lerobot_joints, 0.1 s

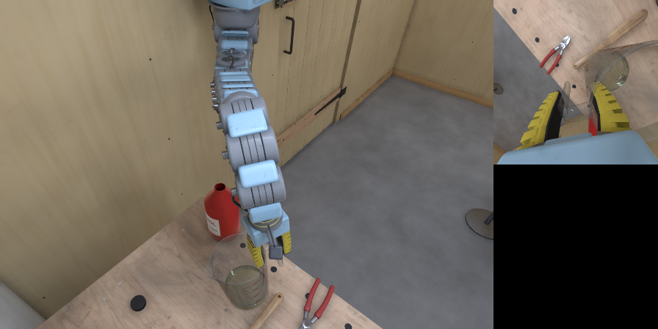R joints -36 34 -6 2 10 -36 -16, 599 547 217, -6 12 -99, 92 -38 -10, 45. Torso joints 479. Camera 916 768 874, -53 -48 -70, -66 75 -2
{"j1.pos": -36.2, "j2.pos": 34.1, "j3.pos": -5.8, "j4.pos": 2.4, "j5.pos": 10.1, "j6.pos": -36.2, "j7.pos": -16.5, "grip.pos": 49, "t1.pos": 479.2}

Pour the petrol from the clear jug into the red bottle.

{"j1.pos": -37.0, "j2.pos": 33.1, "j3.pos": -3.5, "j4.pos": 4.0, "j5.pos": 16.0, "j6.pos": -36.8, "j7.pos": -8.1, "grip.pos": 39, "t1.pos": 479.2}
